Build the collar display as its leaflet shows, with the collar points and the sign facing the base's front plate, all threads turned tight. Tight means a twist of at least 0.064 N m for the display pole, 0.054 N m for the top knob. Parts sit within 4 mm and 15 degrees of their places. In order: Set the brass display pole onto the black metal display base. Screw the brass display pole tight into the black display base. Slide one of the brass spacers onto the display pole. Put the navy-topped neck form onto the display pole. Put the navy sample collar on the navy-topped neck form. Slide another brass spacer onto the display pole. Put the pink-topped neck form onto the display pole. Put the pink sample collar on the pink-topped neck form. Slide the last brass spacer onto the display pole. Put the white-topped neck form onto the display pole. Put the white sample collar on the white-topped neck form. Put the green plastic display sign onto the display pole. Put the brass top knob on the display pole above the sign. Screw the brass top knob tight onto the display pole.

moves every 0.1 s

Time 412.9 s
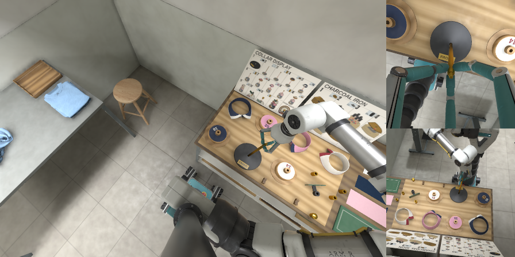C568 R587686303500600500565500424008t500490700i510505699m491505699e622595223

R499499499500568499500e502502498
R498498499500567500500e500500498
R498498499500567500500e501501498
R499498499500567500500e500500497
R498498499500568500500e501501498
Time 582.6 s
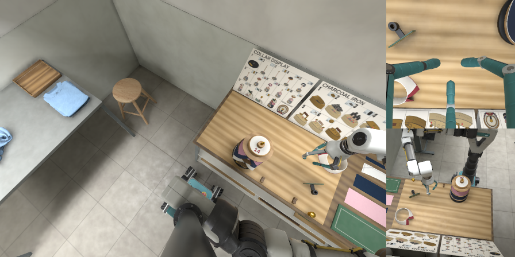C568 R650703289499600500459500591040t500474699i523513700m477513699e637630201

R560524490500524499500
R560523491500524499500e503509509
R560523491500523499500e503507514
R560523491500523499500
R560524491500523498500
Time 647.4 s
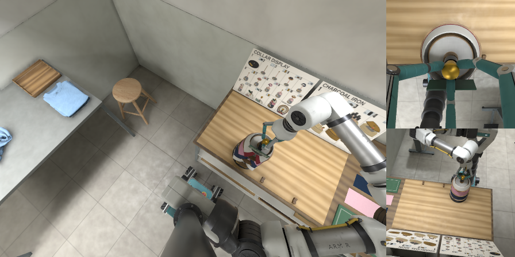C568 R585678304500600501531501405024t500482699i517508699m484509699e631613228

R498499499500555500500
R498498499500546500500
R498498499500540500500t501509497i485494495m511492496
R498498500500537500500t501511496i484493494m512492495
R498499499500536500500t501510497i487494495m510493496e496492497
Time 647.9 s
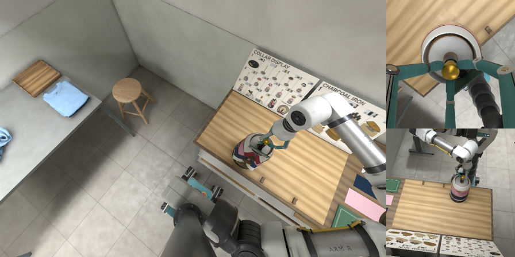C568 R585678304500600501461501408024t500481699i516508699m484509699e629608226

R498499499500536500500t501508498i490495497m508495498
R497498499500536500500
R498498500500536500500t501508498m509495497
R498499500499536500500t501509497i488496496m509493496
R498499500499536500500t501510497i486497496m509490496e496492497
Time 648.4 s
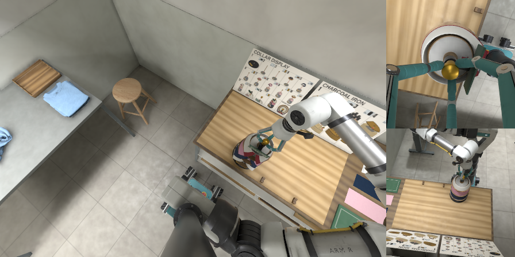C568 R585678304500600500419500442024t500481699i518505699m485512699e627605226

R498499499500536500500t501511497i483498495m509487496
R498498500500536500500t501511496i482500495m509484495
R497498500500536499500t501511497i482503496m508481495
R498499501500537500500t501512496i484503496m507479495
R498499501500537500500t501512497i485505497e495491496
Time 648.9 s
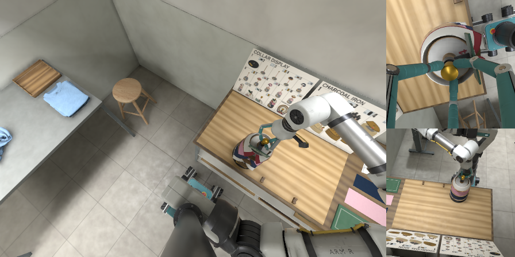C568 R585678304500600500400500492023t500481698i515503698m487514699e625601225

R498499501500535500500t501511497i484505496
R499499502500525499500
Rt501512496i490496496m505480495
Rt501513496i494491497m503481496
R500499499t501513496i495489497m503483496
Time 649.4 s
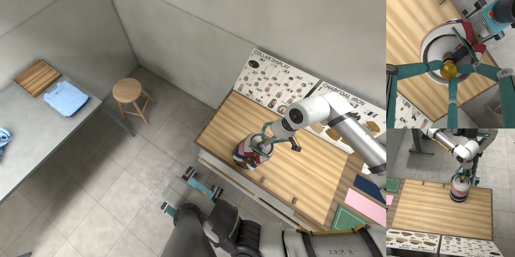C568 R585678304501600500403501524023t500479699i510512698m488511699e624598225

hold
R500500499500501500500
R500500499500508500500t501514496i495489497m503485496
R501500499500514500500
R501499499500513500500t501514496i495488497m503486497
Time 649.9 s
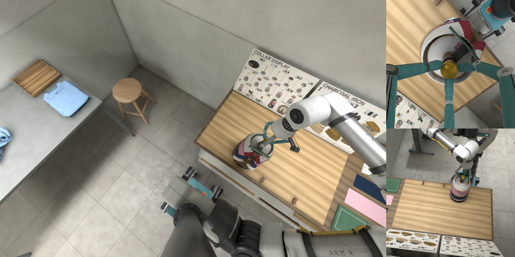C568 R585678304500600500406500534024t500480699i513511698m483504698e624598224

Rt501514496i493486496m506492497
Rt501514496i491484496m508496498
Rt501513496i491483495m509500498
hold
R498500498t501509497i492490496m507500498
Rt500503499i498496499m502500499
Rt500499500i501500500m499500500
Rt500499500i501500500m499500500
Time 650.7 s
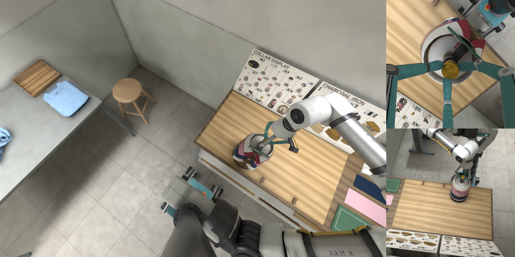C568 R585678304500600500408500538026t500480699i515512699m481504698e623597224

Rt500498500i502501500m499500500
Rt500498500i502501500m499501500
Rt500494500i506503500m495504500
Rt500489500i511504500m490511500
Rt500484501i515506501m487514501
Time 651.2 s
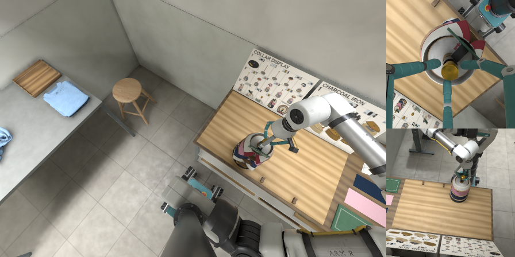C568 R585678304500600500407500538036t500475699i519514699m477506699e623597224

Rt500486501i514506501m489512501
Ri509504500
hold
hold
hold
R499497500
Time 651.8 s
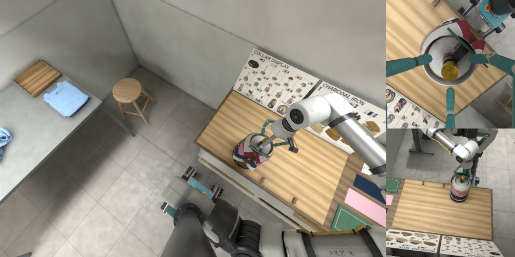C568 R585678304500600500407500538070t500459700i535521699m464520700e623597224

R499488500
R500477499
R508472495
R520474490
R536484483
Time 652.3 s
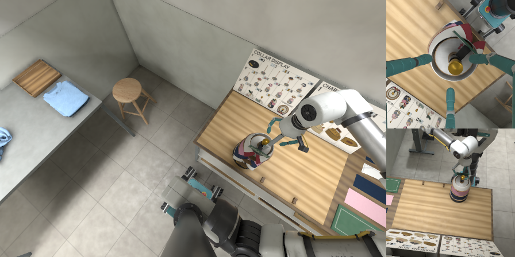C568 R590669302500600500407500537070t500459700i535521699m464520700e623596221

R548493478e513517464
R554499475e513520462
R553501476
R543501480
R532501485
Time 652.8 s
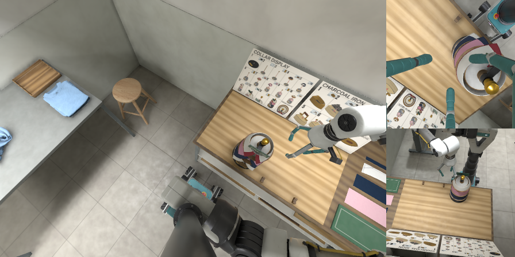C568 R611669292499600500407499537070t500459700i535521699m464520700e628604206

R517500492
hold
hold
R498499500
hold
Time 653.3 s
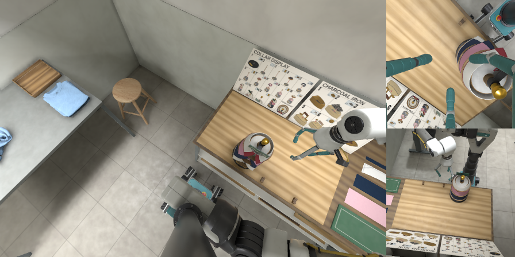C568 R614669291500600500407500537070t500459700i535521699m464520700e628606204

hold
hold
hold
hold
hold
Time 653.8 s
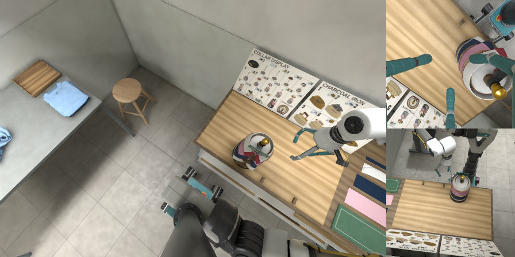C568 R614669291500600500407500537070t500459700i535521699m464520700e628606204

hold
hold
hold
hold
hold
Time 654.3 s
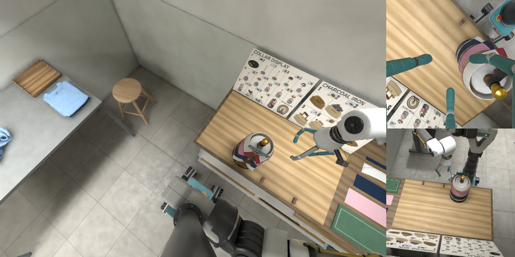C568 R614669291500600500407500537070t500459700i535521699m464520700e628606204

done
